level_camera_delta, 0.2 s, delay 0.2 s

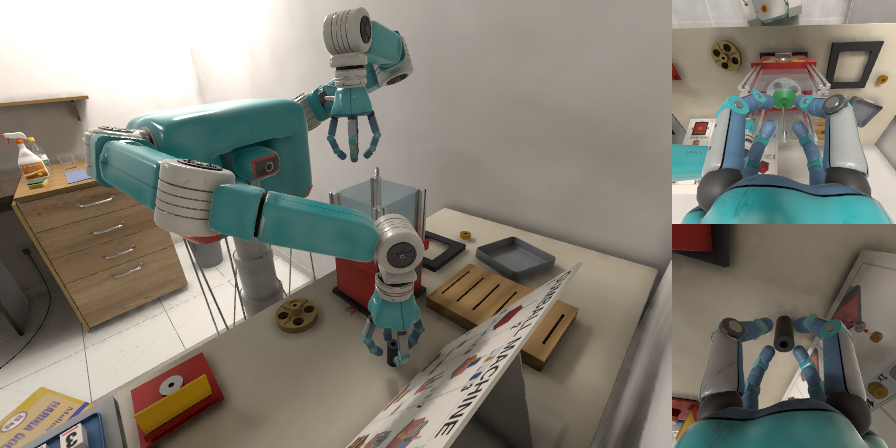R 69 444 385, -1 100 0, 19 0 -98, 36, tips 0 -25 123, 24 0 123, 0 25 123, -25 0 123. L 28 155 631, 1 100 -1, 9 1 100, 35, tips 0 24 123, 23 0 123, 0 -24 123, -24 0 124. Base. Camera 484, -3 45 89, 100 7 0

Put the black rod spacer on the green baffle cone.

R500500500500500500480t500509500i495500500m500491500r508500500 L526501516500481500534t500521501i522500500m500480500r479500500
